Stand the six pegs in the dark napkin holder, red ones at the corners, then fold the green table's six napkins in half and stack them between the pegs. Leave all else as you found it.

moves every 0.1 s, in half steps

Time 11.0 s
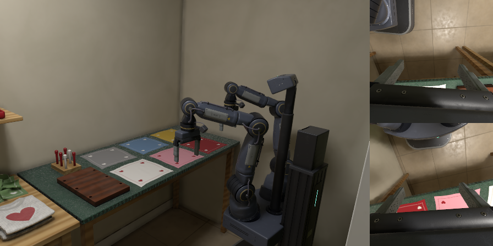C517 R566620629500600500427500432110e638589636 L506627532500600500427500432110e581588542

R503500499 L503498499
R503496499 L503496499
R502490501e500492500 L502490501e500492500
R502482501e500482500 L502482501e500482500
R502474501e502472501 L500474500e500472500
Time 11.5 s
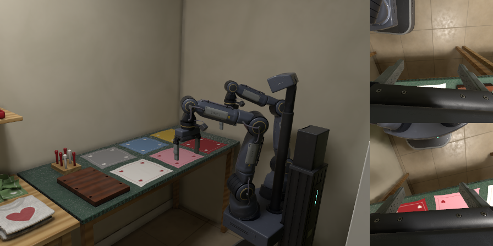C517 R566617629500600500427500432110e638587636 L506624532500600500427500432110e581586542

R503466499e502464501 L501466498e500466500
R503456499e500458500 L503456499e500458500
R503450499e498456499 L503450499e500456500
R503442499e497454498 L502442501e498454499
R503446499e497454498 L502446501e498454499
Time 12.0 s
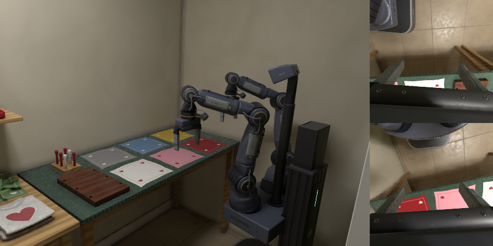C517 R566605629500600500427500432110e638577635 L506612532500600500427500432110e581576542

R500452500e500454500 L503452499e500454500
R502454501e500456500 L503454499e500454500
R502454501e500456500 L503452499e500456500
R503456499e500456500 L503456499e500456500
R503456499e500456500 L503454499e500456500
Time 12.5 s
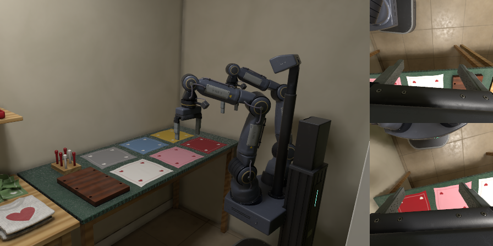C517 R566593629500600500427500432110e638566635 L506601532500600500427500432110e581565542

R503458499e502456501 L502456501e500456500
R502454501e500456500 L502454501e500456500
R502454501e500454500 L503456499e500454500
R503454499e500456500 L503454499e500456500
R503456499e500456500 L503454499e500456500
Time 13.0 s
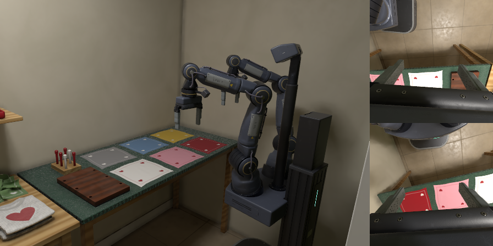C517 R566582629500600500427500432110e638554635 L506589532500600500427500432110e581553542

R503458499e500458500 L502456501e500458500
R503460499e502458501 L503458499e500458500
R503454499e500456500 L503454499e500456500
R502454501e500456500 L503456499e500456500
R502456501e500456500 L502456501e500456500
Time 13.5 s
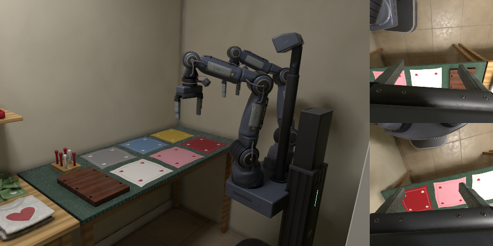C517 R566572629500600500427500432110e638543635 L506579532500600500427500432110e581542542

R503456499e500456500 L502454501e500456500
R503456499e500456500 L503454499e500456500
R503454499e500456500 L503454499e500456500
R503456499e500456500 L503458499e502456501
R503456499e500456500 L503456499e500456500
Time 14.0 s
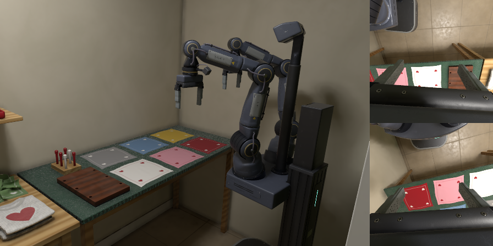C517 R566560629500600500427500432110e638532635 L506567532500600500427500432110e581531542

R503456499e500456500 L503454499e500456500
R502456501e500458500 L503456499e500458500
R502456501e500458500 L502456501e500458500
R502456501e500456500 L502456501e500456500
R503460499e502456501 L503460499e502456501
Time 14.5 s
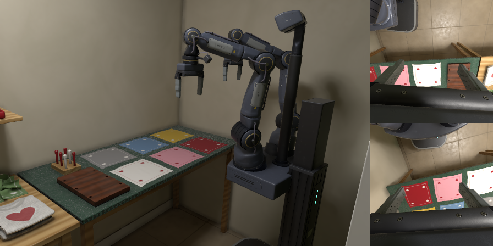C517 R566549629500600500427500432110e638521635 L506556532500600500427500432110e581520542

R503466499e506456501 L503466499e504456500
R503476499e506466501 L503474499e504466500
R504486500e504480500 L503486499e502482501
hold
L502496501
